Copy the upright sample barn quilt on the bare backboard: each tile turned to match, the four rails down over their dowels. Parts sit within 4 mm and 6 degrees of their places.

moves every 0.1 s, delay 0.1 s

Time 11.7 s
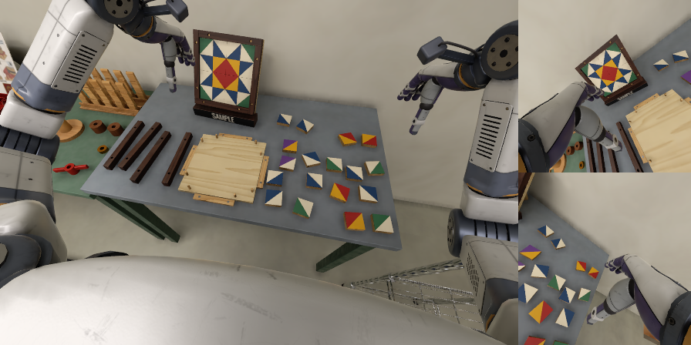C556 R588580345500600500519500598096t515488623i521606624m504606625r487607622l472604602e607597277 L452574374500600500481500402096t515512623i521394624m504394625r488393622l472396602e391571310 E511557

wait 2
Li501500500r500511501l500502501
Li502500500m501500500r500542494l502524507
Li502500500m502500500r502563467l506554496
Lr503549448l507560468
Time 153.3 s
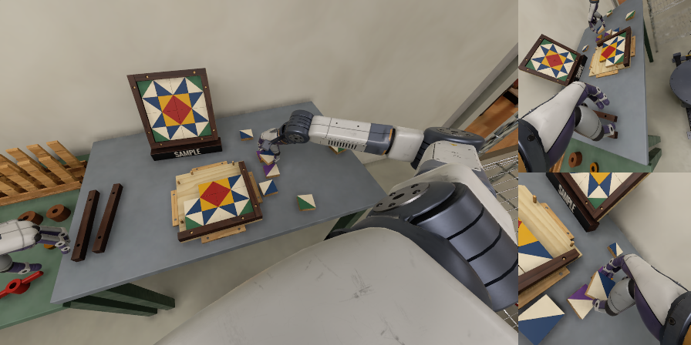C552 R507640378500600500442500581049t515514624i523578625m507579625r490540559l479539554e600579325 L384617282499600499435499424038t515480625i524426625m506427625r490460566l479461559e369563185 E465552

R442499476500506500500r500501498l500501498
R443500477500506500500
R443501476500506500500
R443500477500507500500r500501499l500501499
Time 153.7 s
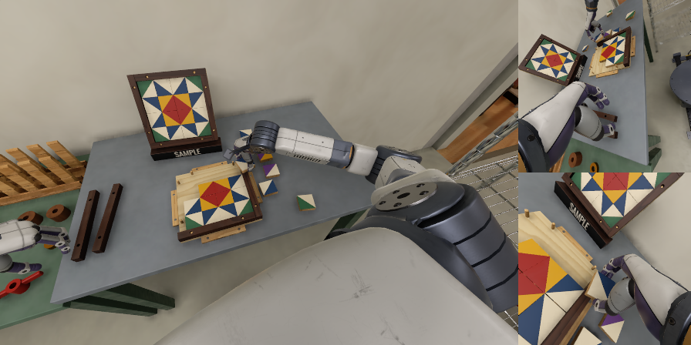C552 R485640369500600500449500586049t515514624i523578625m507579625r490541557l479540552e582596329 L384617282499600499435499424038t515480625i524426625m506427625r490460566l479461559e369563185 E465552

R443500476500506500500e439524504
R443500476500506500500e438519502
R444500477500506499500r499501499l500501500e438515498
R445500477500507500500e438512495
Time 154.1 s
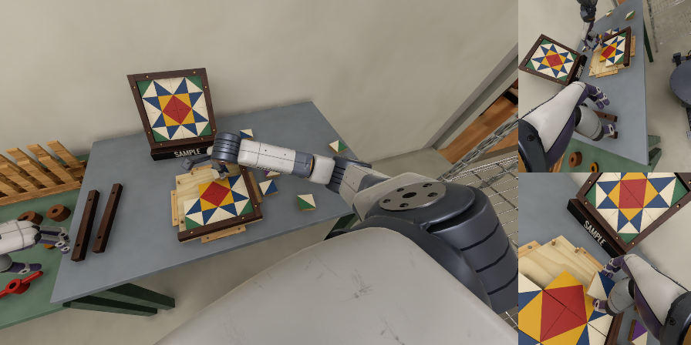C552 R463640360500600499457500590049t515514624i523578625m507579625r490542556l478541551e559607330 L384617282499600499435499424038t515480625i524426625m506427625r490460566l479461559e369563185 E465552

R449500479501507500500
R456502482501506500500
R465504486500506500500
R474508489500506500500
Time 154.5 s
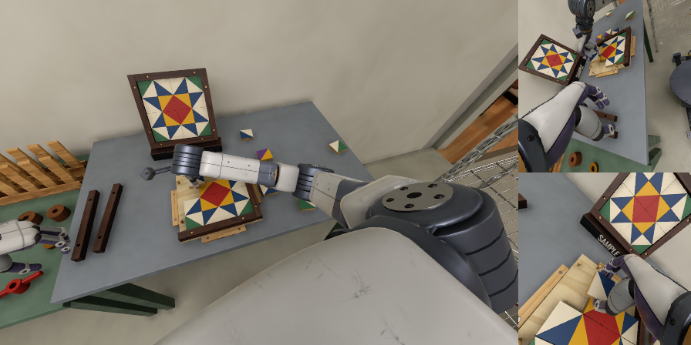C552 R444640352500600500465500594049t515514624i523578625m507579625r490543556l478542551e536611327 L384617282499600499435499424038t515480625i524426625m506427625r490460566l479461559e369563185 E465552

R484508493500505500500
hold
hold
hold
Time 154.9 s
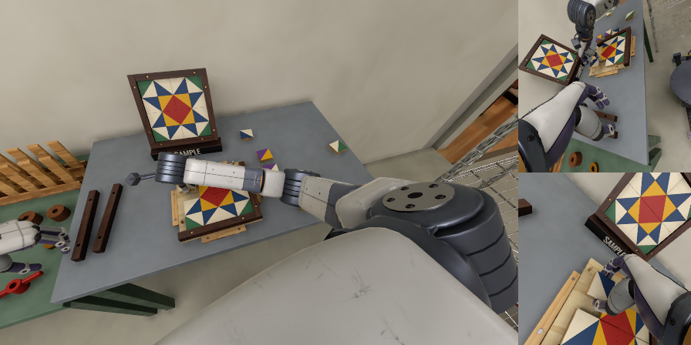C552 R438642350500600500471500596049t515514624i523578625m507579625r490543556l478542551e527612324 L384617282499600500435499424038t515480625i524426625m506427625r490460566l479461559e369563185 E465552

R501506501501500501500
R501512501
R501516501501501501500
R501515501
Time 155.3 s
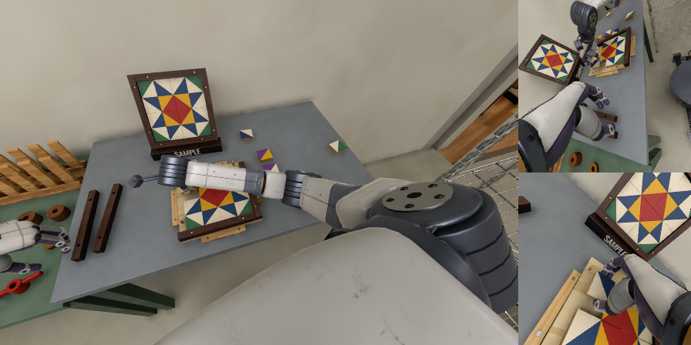C552 R438645350499600501471499596049t515514624i523578625m507579625r490543556l478542551e528612324 L384617282499600500435499424038t515480625i524426625m506427625r490460566l479461559e369563185 E465552

R501512501
R501509501
R502506501
R502504500t501510499i500495499m499494499
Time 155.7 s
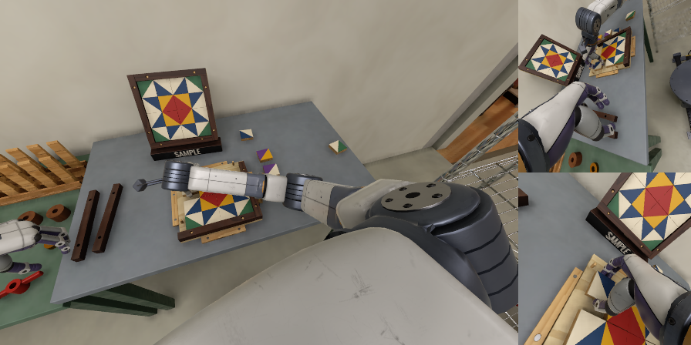C552 R439650350499600501471499596049t515514624i523578625m507579625r490543556l478542551e529614322 L384617282499600500435499424038t515480625i524426625m506427625r490460566l479461559e369563185 E465552

R502502499t500503500i500498500m500498500
R501501498499500500500t500499500i500501500m500501500
R501501499498500499500t500497500i500503500m500503500
R500499500495500499500t500495500i500505500m500505500
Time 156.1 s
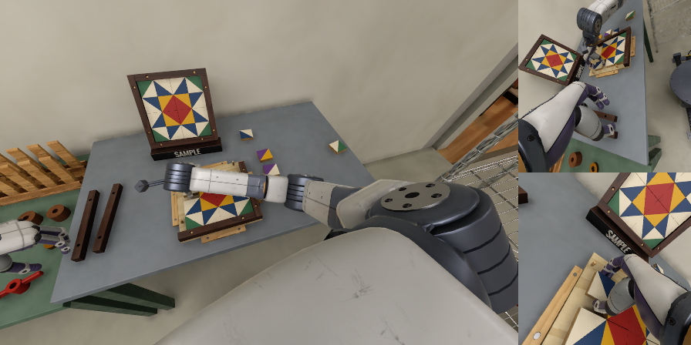C552 R439650350499600500471499596052t515513624i524580625m506580625r490543556l478542551e530614322 L384617282499600500435499424038t515480625i524426625m506427625r490460566l479461559e369563185 E465552

R499496503490500497500i500505500m500505500r500500503l501498503
R498493504485499495500i500503500m500503500r500499504l500499503e487488509
R499492503482499494500t500499500r500498507l500499504
R500493500483500494500r500499504
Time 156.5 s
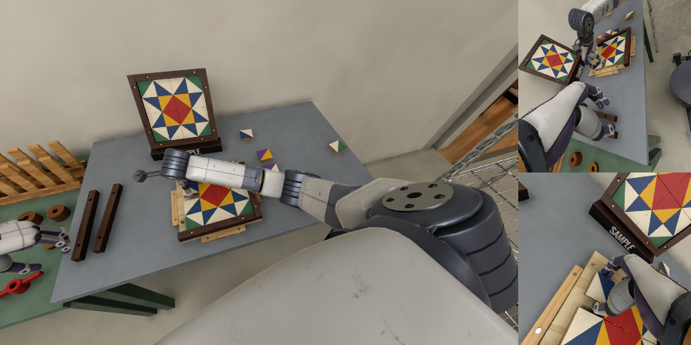C552 R439649350504599486471515595061t515508624i524585625m506585625r490542559l478541554e527612324 L384617282499600500435499424038t515480625i524426625m506427625r490460566l479461559e369563185 E465552

R501495493488500496500r500501503l501498504
R503498488r500500502
R505499486r500500502l501499503
R505500488
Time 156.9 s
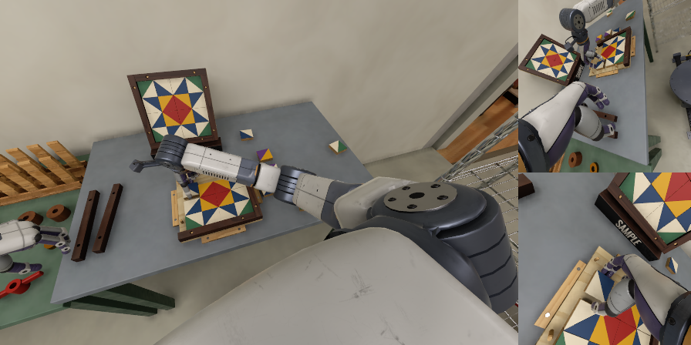C552 R440647347508596472472529591062t515508624i524585625m506585625r490541564l478539558e524610325 L384617282500600500435499424038t515480625i524426625m506427625r490460566l479461559e369563185 E465552

R503500493r500500501
Rr500499501l500500501
hold
hold
R498499501
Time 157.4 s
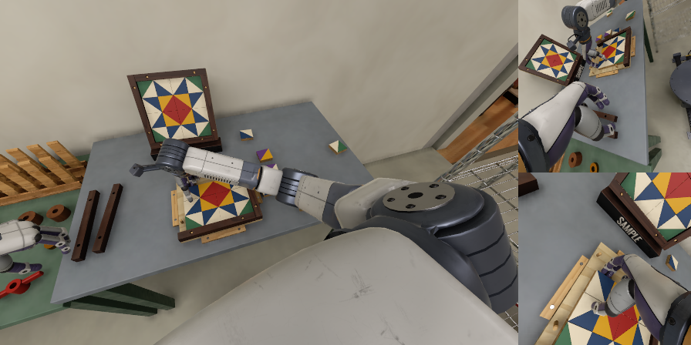C552 R441647344508596472472529592062t515508624i524585625m506585625r490540566l478539560e525611324 L384617282500600500435499424038t515480625i524426625m506427625r490460566l479461559e369563185 E465552

R497496503
R497488503
R501480503t500499500i500501500m500501500
R513477505500499500500
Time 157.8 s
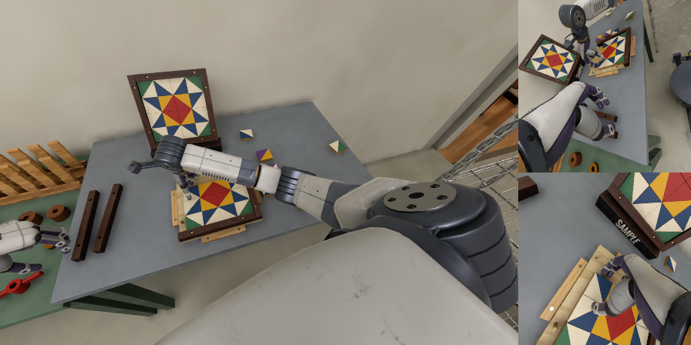C552 R440644345508596472472529592062t515508624i524585625m506585625r490540566l478539560e524611324 L384617282499600500435499424038t515480625i524426625m506427625r490460566l479461559e369563185 E465552

R528479511501498501500i500501500m500501500
R543486517502498501500m500501500
R551494521503498501500e551498510
R555499522502498501500
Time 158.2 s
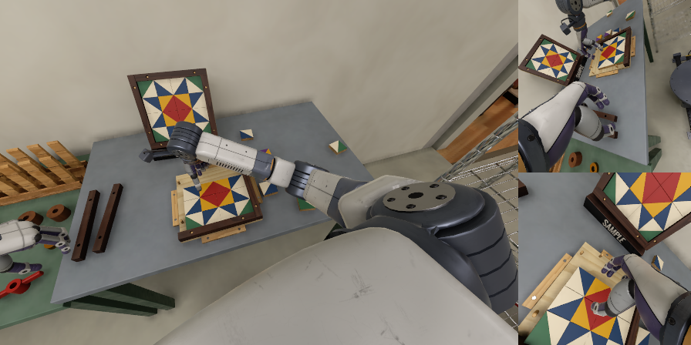C552 R452637350508596474470527592064t515507624i524586625m506586625r490540566l478539560e532610328 L384617282500600500435499424038t515480625i524426625m506427625r490460566l479461559e369563185 E465552

R556500523502498501500
R557500523502498501500
R557500523503498501500
R556500523503498501500
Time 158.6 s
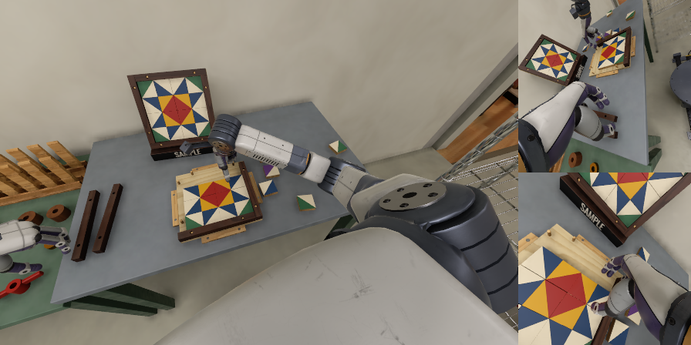C552 R474637359507597478467523591064t515507624i524586625m506586625r490540566l478539560e554608329 L384617282500600500435499424038t515480625i524426625m506427625r490460566l479461559e369563185 E465552

R557500523503498501500
R556500523502498501500
R557500523502498501500e556473491
R556500522502498502500e553469490
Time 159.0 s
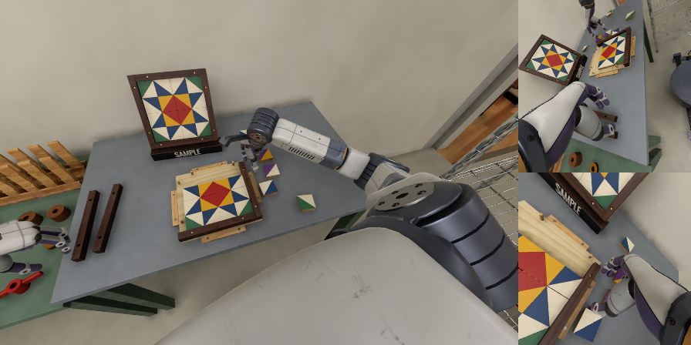C552 R496637368506598482464519591064t515507624i524586625m506586625r490540566l478539560e577602327 L384617282500600500435499424038t515480625i524426625m506427625r490460566l479461559e369563185 E465552

R557499523503498501500e552464488
R556500522503498501500
R557500523503498501500
R556501523503498501500
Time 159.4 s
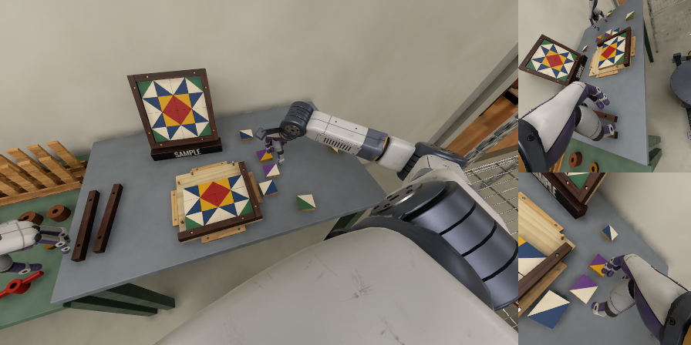C552 R518637377505599486461515591064t515507624i524586625m506586625r490540566l478539560e597589322 L384617282500600500435499424038t515480625i524426625m506427625r490460566l479461559e369563185 E465552

R556500523503498501500
R557500523503498501500
R557500522502498502500
R556500523502498502500
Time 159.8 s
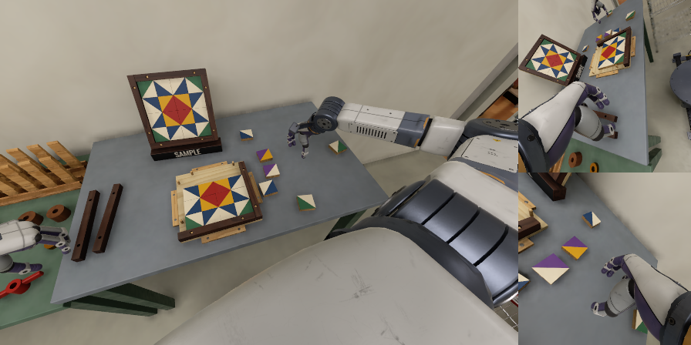C552 R540638386504599489458511590064t515507624i524586625m506586625r490540566l478539560e610569318 L384617282500600500435499424038t515480625i524426625m506427625r490460566l479461559e369563185 E465552

R555499523503498501500e493424511
R554499524503499501500e491449507
R556498524503499501500
R556500523503499501500
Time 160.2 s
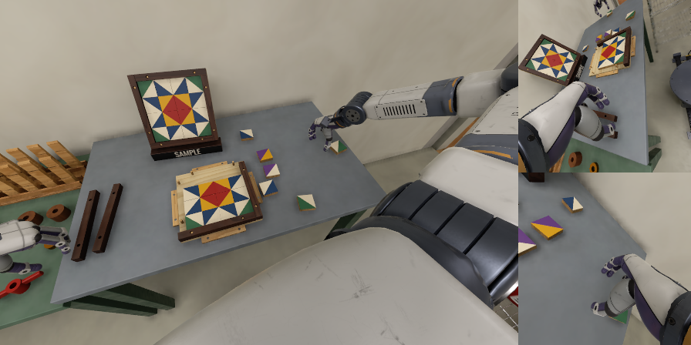C552 R562637395502600492456508589064t515507624i524586625m506586625r490540566l478539560e610541321 L384617282500600500435499424038t515480625i524426625m506427625r490460566l479461559e369563185 E465552

R553503521504498501500
R544513517503498501500
R532521512503497501500
R519524507503497501500
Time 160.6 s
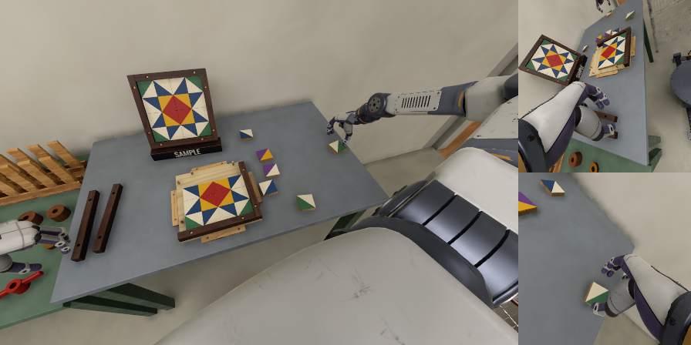C552 R580640403501600497454503589064t515507624i524586625m506586625r490540566l478539560e611543319 L384617282499600500435499424038t515480625i524426625m506427625r490460566l479461559e369563185 E465552

R510521504
R503514501502499500500
hold
hold
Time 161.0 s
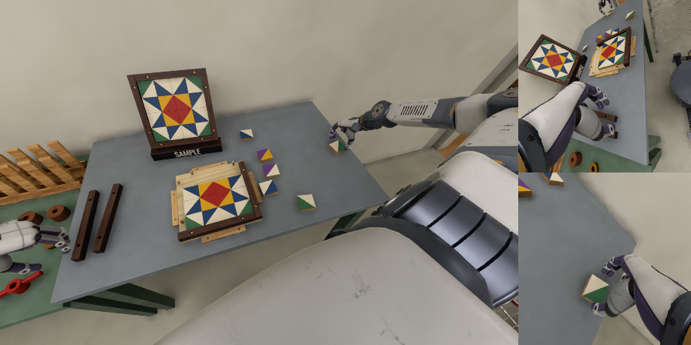C552 R584647404500600500452500587064t515507624i524586625m506586625r490540566l478539560e612552319 L384617282499600500435499424038t515480625i524426625m506427625r490460566l479461559e369563185 E465552

hold
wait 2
R501505500
R501510500
R501514500
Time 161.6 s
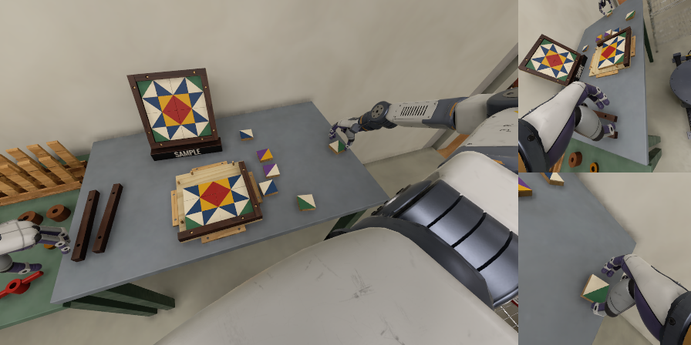C552 R585647404500600500451500587064t515507624i524586625m506586625r490540566l478539560e612552319 L384617282499600500435499424038t515480625i524426625m506427625r490460566l479461559e369563185 E465552

R500513500t500505500i500495500m500495500
R500510500
R500506500t500505500i500495500m500495500
R500503500t500505500i500495500m500495500
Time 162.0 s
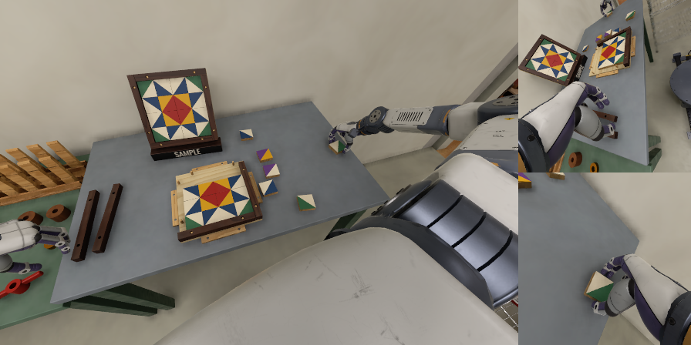C552 R585652404500600500452500587057t515511624i524582625m506583625r490540566l478539560e611557319 L384617282499600500435499424038t515480625i524426625m506427625r490460566l479461559e369563185 E465552

R500502500i500495500m500495500
Rt500499500i499500500m500498500
R500500500t500505500i500499500l501500499
R500493500t501510499i500496500m500497499r500500497l501501498
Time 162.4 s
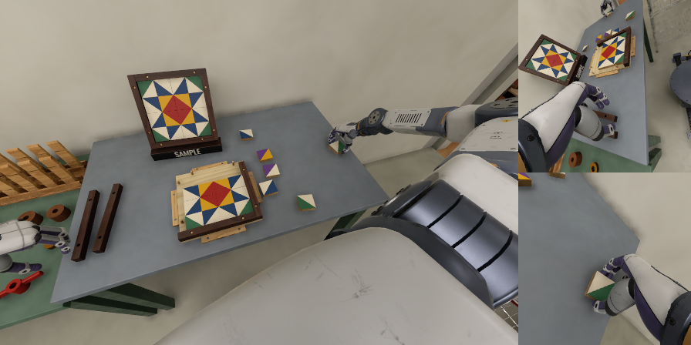C552 R585653404500600500451500587052t515512624i523579625m506579626r490540566l478539560e611558319 L384617282500600500435499424038t515480625i524426625m506427625r490460566l479461559e369563185 E465552

R499483500500498500500t501514498i500494499m500495498l501500497
R492472498500493500500m500494498r500500497l501500497
R482469494500488500500t500513498i499492499m500492498r500500497
R467474489500485500500l501500498
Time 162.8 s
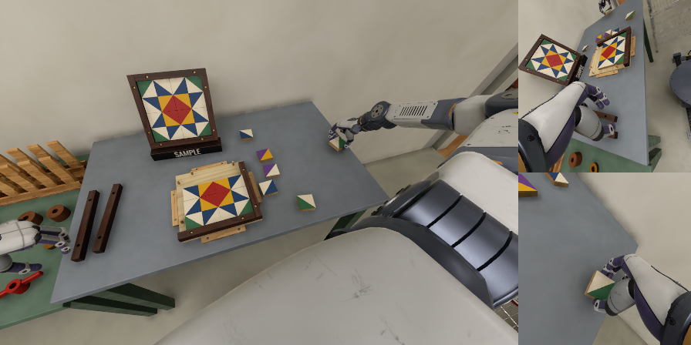C552 R583646404500600500447500585050t515514624i524579625m507579625r490540562l479539556e612553319 L384617282499600500435499424038t515480625i524426625m506427625r490460566l479461559e369563185 E465552

R454483485500484500500m499493499r500500497l500500498
R445492483499483500500l500500498
R443497483499483500500r500501497l500500498
R442499483500483501500
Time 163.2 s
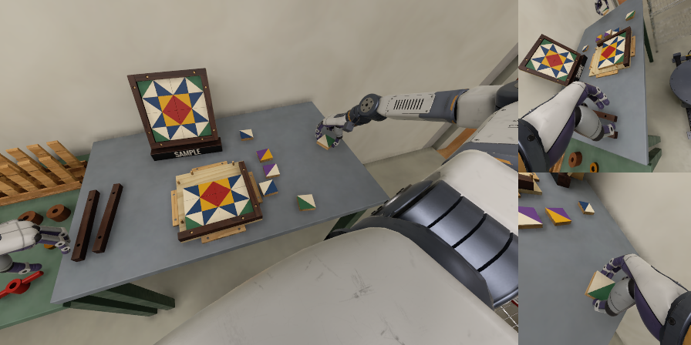C552 R565640398501600500429501571049t515514624i523578625m506579625r490540559l479539554e612548319 L384617282499600500435499424038t515480625i524426625m506427625r490460566l479461559e369563185 E465552

R442499482500483501500t501514499m500493499r500501498l500501498
R442500482500483501500
R442500482500484500500
R442500482500484500500r500501499l500501499
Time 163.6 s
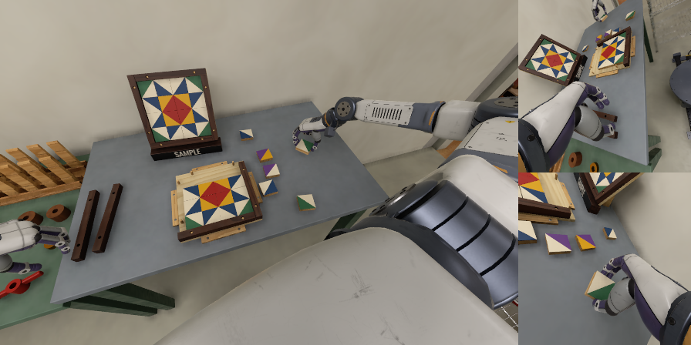C552 R543640391500600500415500553049t515514624i523578625m506578625r490541557l478540552e610559320 L384617282499600499435499424038t515480625i524426625m506427625r490460566l479461559e369563185 E465552

R441500482500483500500
R442500482500483501500
R443500482500483501500r499502499l500501500
R443500482500483500500
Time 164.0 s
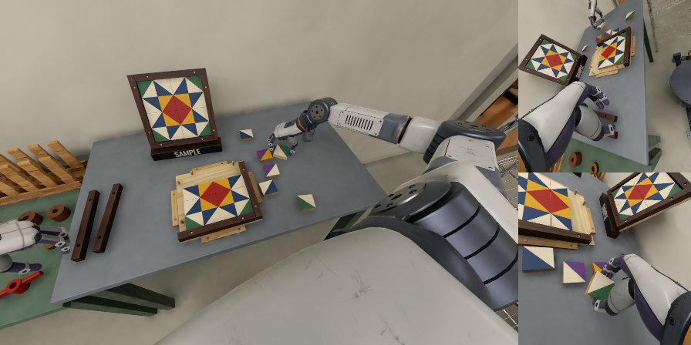C552 R520640384500600500405500533049t515514624i523578625m506578625r490542556l478541551e603574324 L384617282499600499435499424038t515480625i524426625m506427625r490460566l479461559e369563185 E465552

R442500481500483500500
R442500482500484500500
R443500482500484500500
R443500482500483500500
